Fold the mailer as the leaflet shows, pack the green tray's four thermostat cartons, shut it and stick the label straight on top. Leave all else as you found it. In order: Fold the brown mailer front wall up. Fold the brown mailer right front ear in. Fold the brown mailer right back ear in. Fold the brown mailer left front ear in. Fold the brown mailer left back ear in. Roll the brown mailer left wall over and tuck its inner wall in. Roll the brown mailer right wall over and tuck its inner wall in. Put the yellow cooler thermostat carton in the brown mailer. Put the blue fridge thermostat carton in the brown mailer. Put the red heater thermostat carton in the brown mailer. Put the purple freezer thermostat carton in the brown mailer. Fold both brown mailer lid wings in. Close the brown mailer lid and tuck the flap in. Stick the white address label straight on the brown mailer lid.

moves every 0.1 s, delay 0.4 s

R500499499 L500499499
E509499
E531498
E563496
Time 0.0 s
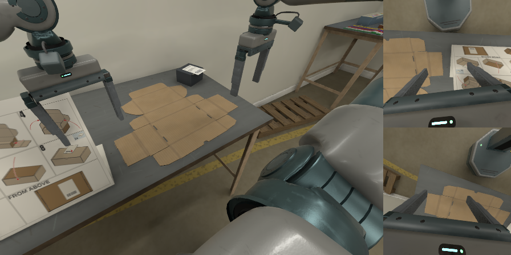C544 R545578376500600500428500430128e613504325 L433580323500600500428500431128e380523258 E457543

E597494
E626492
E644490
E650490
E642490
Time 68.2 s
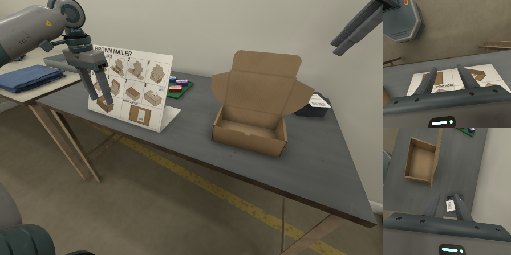C540 R606536381479592533533475591044e618520287 L414581378500600500409500541066e362540316 E520539

hold
hold
R501499497 L501498499
R501499496 L502498499
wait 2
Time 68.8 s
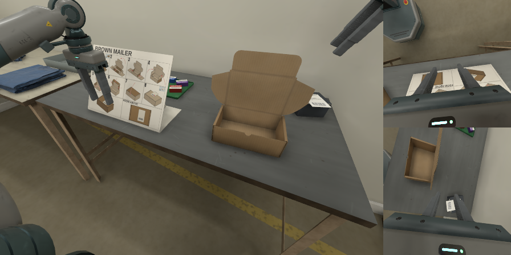C540 R607537381479592533533475591044e618520287 L414581378500600500409500541066e362540316 E520539

hold
hold
hold
R500495498e498495502 L500495498e501495501
R501490498e498489501 L500489498e501489501
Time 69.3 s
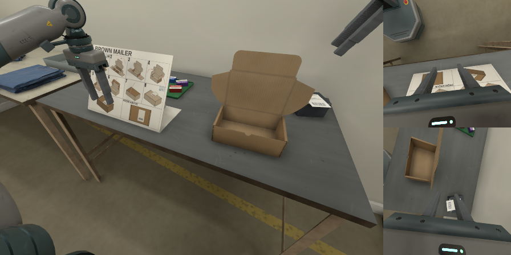C540 R607536381479592533533475591044e618520287 L414581378500600500409500541066e362540316 E520539

R501482498e498482501 L500482498e501482501
R501475498e497476502 L501475499e502476502
R500469498e495471503 L501468499e503471503
R500465498e492467504 L501464499e503469503
R500468498e494470503 L500467499e503471503
R500470498e495472503 L500470498e502472502
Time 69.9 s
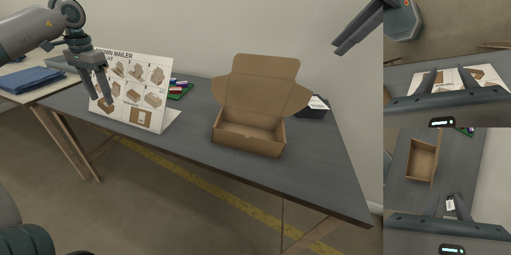C540 R607536380479592533533475591044e618521286 L414581378500600500409500541066e362541316 E520539

R501472498e497473503 L501472499e502473502
R501472499e497472503 L501471499e502472502
R501471498e497472503 L501470499e502471502
R500472498e498473502 L501471498e502471502
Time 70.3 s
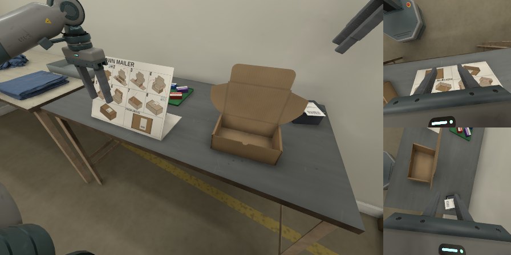C540 R607535380479592533533475591044e617520287 L414579378500600500409500541066e362541316 E520539

R500472498e498473502 L501471498e502472502
R501473498e498473502 L501471498e502472502
R501472498e497473502 L500471499e502472502
R501473498e497474503 L500472499e502472502
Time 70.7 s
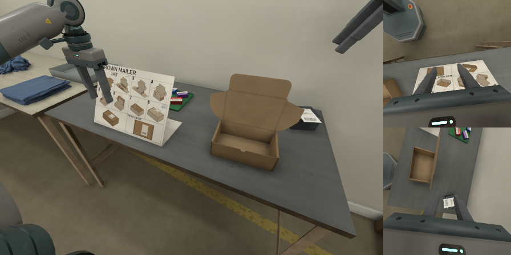C540 R607535380479592533533475591044e617520287 L414579378500600500409500541066e362541316 E520539

R500472498e497473503 L500472499e502472502
R500472498e497473503 L501471498e502472502
R500471498e497472503 L501471498e502472502
R501472498e498473502 L501472498e502472502
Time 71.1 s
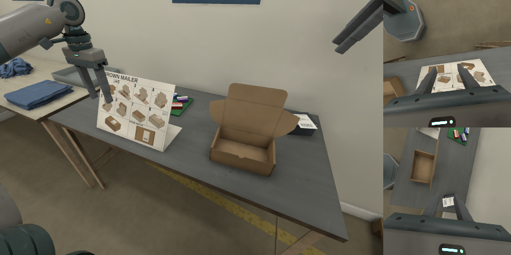C540 R607535380479592533533475591044e617520286 L414579378500600500409500541066e362541316 E520539

R501476498e501476502 L501475499e501473501
R501482498e502481501 L501481499e501478501
Le501485501
hold
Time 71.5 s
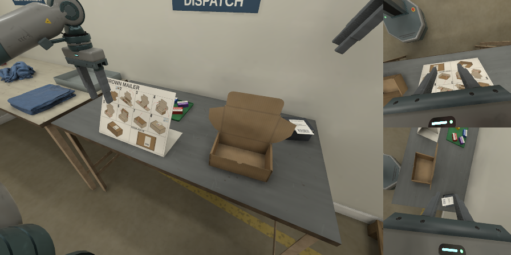C540 R607535380479592533533475591044e617520286 L414579378500600500409500541066e362541316 E520539

hold
hold
hold
hold
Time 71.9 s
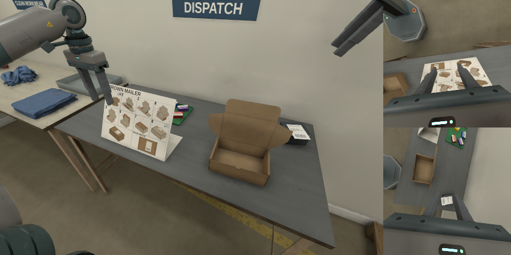C540 R607537381479592533533475591044e619520286 L414581378500600500409500541066e362541316 E520539

hold
B501502498
B504509493
B510519486
B516531478
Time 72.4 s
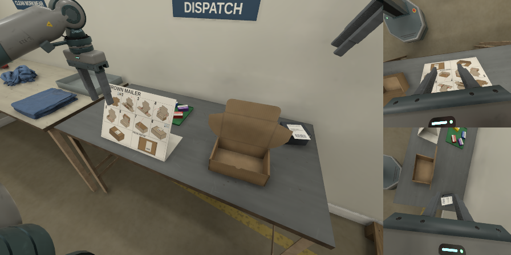C540 R607537380479592533533475591044e619520286 L414581378500600500409500541066e362540316 E520539

B522540471
B526549465
L498500500 B529554460
B531559456
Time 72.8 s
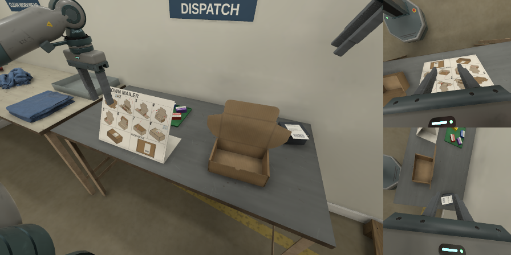C540 R607536381479592533533475591044e618520287 L414580378500600501409499541066e361540315 E520539

B533560455
B533560455
B532558456
B530554459
